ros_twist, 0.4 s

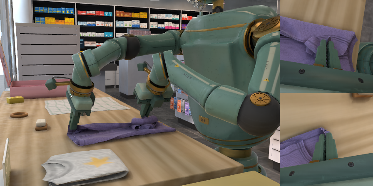R 630 -32 37, 13 -41 -90, 6 -91 42, 3. L 401 3 62, 1 -62 -78, -100 -1 0, 4. Base. Camera 781 823 267, -40 -90 -15, -92 40 1

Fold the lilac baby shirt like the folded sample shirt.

right_twist: {linear: {x: 0.001, y: 0.004, z: -0.020}, angular: {x: -0.14, y: -0.02, z: 0.00}}
right_gripper: {position: 0.005}
left_twist: {linear: {x: -0.002, y: 0.031, z: -0.050}, angular: {x: -0.13, y: 0.00, z: 0.00}}
left_gripper: {position: 0.006}
cmd_vel: {linear: {x: 0.000, y: 0.000}, angular: {z: 0.000}}
